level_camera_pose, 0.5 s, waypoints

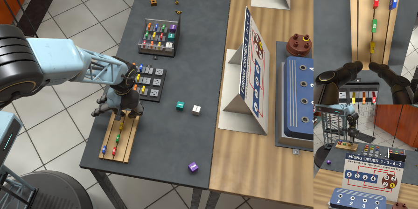R -177 1091 622, -6 100 2, -98 -6 20, 12, tips 0 -19 176, 30 120 161, 0 17 178, -30 117 164. Camera 1177, -5 85 52, 100 5 0
R456773405494600502402494520012t500500500i500500500m500500500r500500500

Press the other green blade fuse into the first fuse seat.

R447776385492600501402492520013i500505497r500508493
